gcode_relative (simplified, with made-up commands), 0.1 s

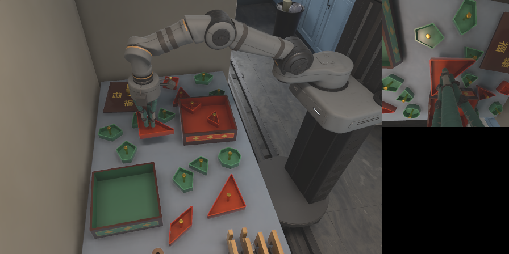R 703 -98 98, 0 0 -100, 63 -78 0, 12. Base. Camera 792 654 856, -22 -65 -73, -95 31 0

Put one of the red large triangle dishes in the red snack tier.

G91 G1 X-3.5 Y0.2 Z1.2 A0.0 B0.0 C-4.4 S9.1
